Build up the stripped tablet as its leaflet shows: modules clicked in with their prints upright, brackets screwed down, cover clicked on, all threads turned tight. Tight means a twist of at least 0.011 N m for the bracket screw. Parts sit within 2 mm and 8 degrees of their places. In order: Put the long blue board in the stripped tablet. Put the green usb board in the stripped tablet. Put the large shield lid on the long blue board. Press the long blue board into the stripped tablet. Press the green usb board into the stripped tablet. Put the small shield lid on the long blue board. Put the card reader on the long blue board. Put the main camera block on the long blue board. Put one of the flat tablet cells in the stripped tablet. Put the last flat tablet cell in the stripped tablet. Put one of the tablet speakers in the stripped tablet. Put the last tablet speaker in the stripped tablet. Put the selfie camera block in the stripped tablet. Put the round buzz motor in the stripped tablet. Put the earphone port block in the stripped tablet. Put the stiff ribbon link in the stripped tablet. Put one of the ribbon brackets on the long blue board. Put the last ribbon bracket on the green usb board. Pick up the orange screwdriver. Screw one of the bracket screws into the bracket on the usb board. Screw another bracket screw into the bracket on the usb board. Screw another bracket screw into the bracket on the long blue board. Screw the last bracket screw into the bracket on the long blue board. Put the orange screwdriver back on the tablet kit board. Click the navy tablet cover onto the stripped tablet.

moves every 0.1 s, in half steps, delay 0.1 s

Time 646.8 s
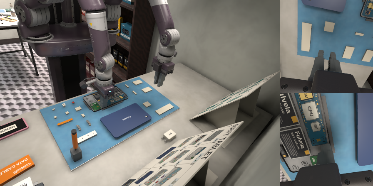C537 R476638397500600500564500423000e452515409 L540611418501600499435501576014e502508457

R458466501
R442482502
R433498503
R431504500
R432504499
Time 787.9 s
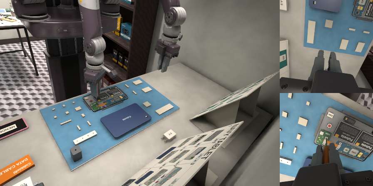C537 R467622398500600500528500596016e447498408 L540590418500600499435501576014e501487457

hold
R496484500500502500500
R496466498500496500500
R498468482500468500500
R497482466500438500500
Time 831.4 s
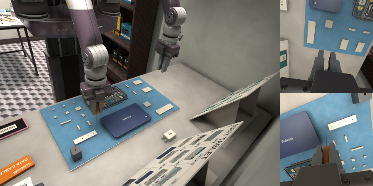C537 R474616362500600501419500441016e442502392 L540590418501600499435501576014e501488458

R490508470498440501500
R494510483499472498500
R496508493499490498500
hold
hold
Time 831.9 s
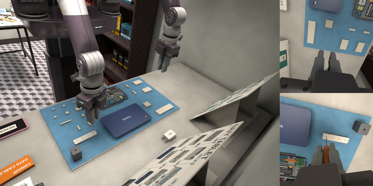C537 R473618355500600500455500411016e441506388 L540590417500600499435501576014e501488458

hold
R495506503
R495512503
R497512502
R497510499
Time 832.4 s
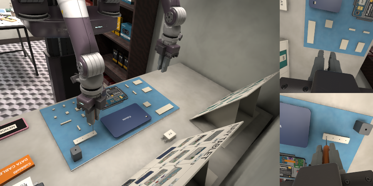C537 R473620355499600500455500411016e441507388 L540590417501600499435501576014e501488458

R497508499
R496506500
hold
hold
hold
R497498502
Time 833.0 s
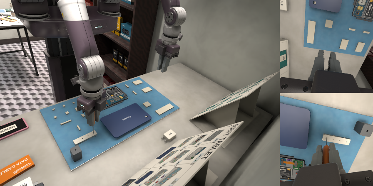C537 R473621355500600500454500411016e441508387 L540590418501600499435501576014e501488458

hold
R496498500
hold
R496498500500500500500
hold
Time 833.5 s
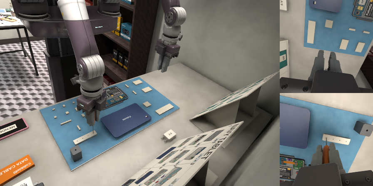C537 R473621355499600500454500411016e441508387 L540590417500600499435501576014e501488458

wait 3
R498498501
hold
R496498500
R496498500
R496498500
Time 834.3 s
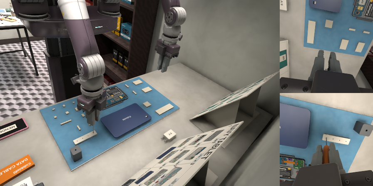C537 R473620355499600500454500411016e441508387 L540590418500600499435501576014e501488458

R497496502
R497494502
R496494500
R496490500
R496488500
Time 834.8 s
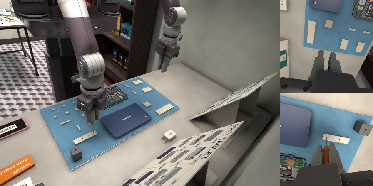C537 R473619355499600500454500411016e441507388 L540590418500600499435501576014e501488458

R497492502
hold
hold
hold
R496496517500472500500
R497492535500442500500
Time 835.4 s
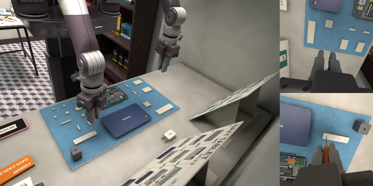C537 R473618355499600500454500411016e441506388 L540590417500600499435501576014e501488458

R499492550500418500500
R500498559500404500500
R501500561500396500500
R501500561500396500500
R501500561500396500500
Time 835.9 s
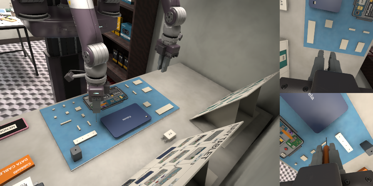C537 R474616368499600499531500405016e443500395 L540590418500600499435501576014e501488458

R500500562502396499500
R500500562502398499500
R500500562500396500500
R501500561500396500500
R500500562501396502500
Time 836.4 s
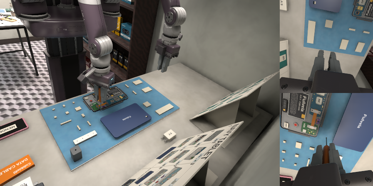C537 R475616385500600500596500473016e446497404 L540590417500600499435501576014e501488458

R500500562502396499500
R499502560502396499500
R500504555500400500500
R500510548501412502500
R498518530501448502500
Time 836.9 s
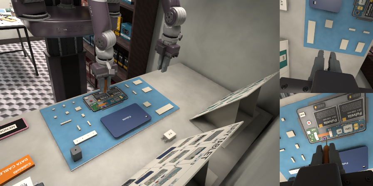C537 R476617402500600500575500566016e449495414 L540590418500600499435501576014e501488458

R497522514502482499500
R496514505
R496504500
hold
hold
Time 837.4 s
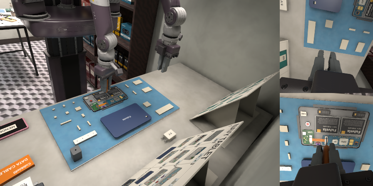C537 R476621406499600501558500582016e451498416 L540591417500600499435501576014e501488458

hold
hold
R497500499500504500500
R497502499500506500500
R497504499
R496504500
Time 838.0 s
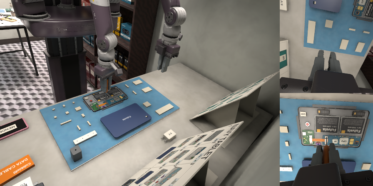C537 R476621406499600501560500580016e451498416 L540590417500600499435501576014e501488458

hold
R496504500
hold
hold
hold
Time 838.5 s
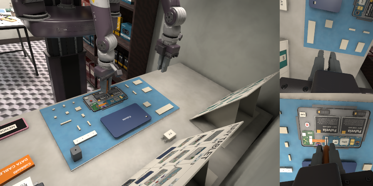C537 R476622406499600501560500580016e451499416 L540590418500600499435501576014e501488458

hold
hold
R496504500
R496506500499508498500
R498504501499550498500
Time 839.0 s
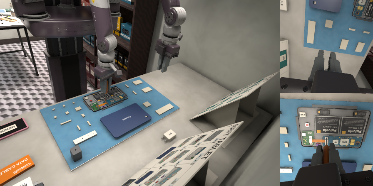C537 R476622406499600501561500580016e451499416 L540590418501600499435501576014e501488458

R498504501500594500500
R498504501500614500500
R498504501500620500500
R498504501500618500500
R497504499500618500500
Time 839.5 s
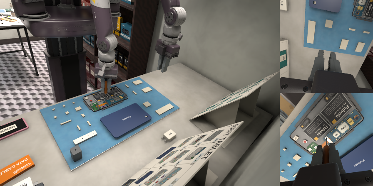C537 R477622406499600500600501500016e452499416 L540590418500600499435501576014e501488457

R497504499499620498500
R497504499499620498500
R497504499500618500500
R497504499502620499500
R496504498500620500500
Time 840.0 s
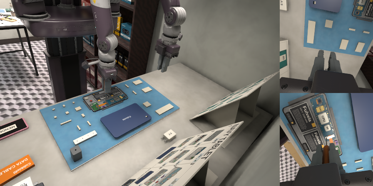C537 R477622406499600500543500410016e452499416 L540590418501600499435501576014e501488458

R496504498500620500500
R496504498500620500500
R494504499500618500500
R494504499500620500500
R494504499499620498500
